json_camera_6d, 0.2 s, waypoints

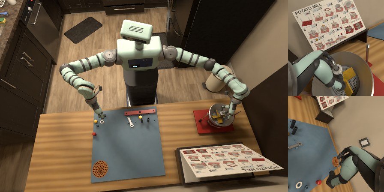R -280 113 968, -13 46 88, 51 79 -34, 28, tips 13 12 90, 13 67 92, 5 36 62. L 547 125 1071, -40 41 82, -7 -90 42, 25, tips 13 -13 91, 13 -65 92, 5 -36 61. Base. Camera 1207, -1 -43 -90
{"right": {"position": [-0.280, 0.113, 0.968], "rotation": [0.852, -0.404, 0.334, 0.509, 0.790, -0.342], "gripper": 0.028, "thumb": [0.013, 0.012, 0.090], "index": [0.013, 0.067, 0.092], "middle": [0.005, 0.036, 0.062]}, "left": {"position": [0.547, 0.125, 1.071], "rotation": [-0.914, -0.111, -0.389, -0.070, -0.903, 0.423], "gripper": 0.025, "thumb": [0.013, -0.013, 0.091], "index": [0.013, -0.065, 0.092], "middle": [0.005, -0.036, 0.061]}, "base": [0.000, 0.000, 0.000]}

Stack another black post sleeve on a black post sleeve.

{"right": {"position": [-0.280, 0.113, 0.968], "rotation": [0.852, -0.405, 0.333, 0.509, 0.790, -0.342], "gripper": 0.028, "thumb": [0.012, 0.011, 0.090], "index": [0.013, 0.067, 0.092], "middle": [0.005, 0.037, 0.062]}, "left": {"position": [0.555, 0.117, 1.054], "rotation": [-0.914, -0.112, -0.389, -0.070, -0.903, 0.424], "gripper": 0.026, "thumb": [0.013, -0.013, 0.091], "index": [0.013, -0.066, 0.092], "middle": [0.005, -0.036, 0.061]}, "base": [0.000, 0.000, 0.000]}
